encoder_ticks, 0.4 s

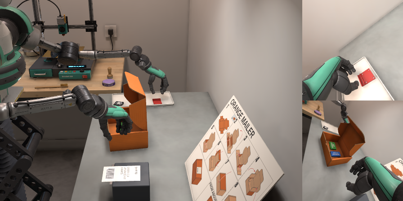R joints 42 80 -48 111 100 -44 -28, 464 -272 1000, 9 11 -99, 68 72 14, 30, tips 15 24 124, 21 69 126, 5 69 126, -13 70 121, -28 72 109. L joints 52 30 -38 64 35 -61 20, 662 281 912, -1 1 -100, -100 -5 1, 28, tips 15 -26 124, 21 -68 126, 4 -68 125, -13 -69 122, -27 -71 109. Torso joints 329. Base. Camera 511 -1272 1571, 7 91 -41, 100 -8 -1
2530,2962,1504,3308,3190,1548,1727,30,15,24,124,21,69,126,5,69,126,-13,70,121,-28,72,109,2636,2394,1611,2773,2443,1356,2276,28,15,-26,124,21,-68,126,4,-68,125,-13,-69,122,-27,-71,109,329,0,0,2048

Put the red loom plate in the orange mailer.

2530,2962,1504,3308,3190,1549,1727,30,15,24,124,22,69,125,4,69,126,-13,70,121,-28,72,110,2606,2409,1614,2814,2423,1372,2303,51,15,-12,124,21,-80,125,4,-81,125,-13,-81,122,-27,-83,109,329,0,0,2048
